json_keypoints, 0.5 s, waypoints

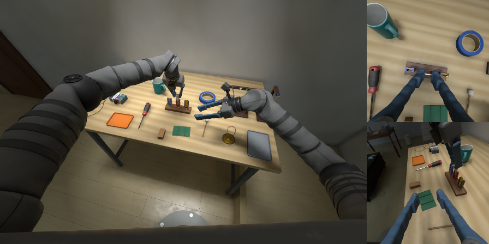R 556 -96 162, 29 80 -53, 94 -34 0, 44. L 735 13 132, 36 -10 -93, -27 -96 0, 16. Camera 97 -2 642, 64 -2 -77, -3 -100 0
{"right": {"points": [521.5, -191.9, 225.8, 525.8, -85.5, 161.8, 586.3, -107.4, 161.7]}, "left": {"points": [692.0, 25.3, 243.5, 730.4, -4.3, 132.2, 740.2, 30.6, 132.2]}}

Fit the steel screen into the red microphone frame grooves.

{"right": {"points": [521.7, -192.1, 226.7, 526.0, -85.7, 162.7, 586.5, -107.6, 162.7]}, "left": {"points": [714.8, 19.0, 216.3, 732.6, 3.4, 98.2, 738.1, 22.8, 98.2]}}
